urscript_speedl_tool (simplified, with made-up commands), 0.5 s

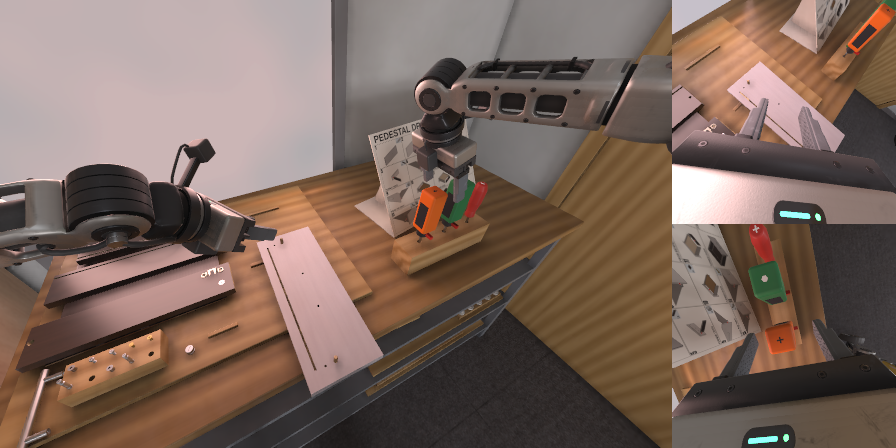R 225 296 461, 32 93 16, 45 0 -89, 77. L -133 294 325, 40 69 60, 83 0 -55, 44. Base. Camera 541, 0 66 75, 100 0 0

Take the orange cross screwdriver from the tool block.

right: speedl(in_tool([-0.034, -0.015, 0.095, 0.01, 0.00, -0.01]), a=5)
right: rq_move(76)
left: speedl(in_tool([0.000, 0.000, 0.000, 0.00, 0.00, 0.00]), a=5)
left: rq_move(153)
set_base([0.000, 0.000, 0.000])
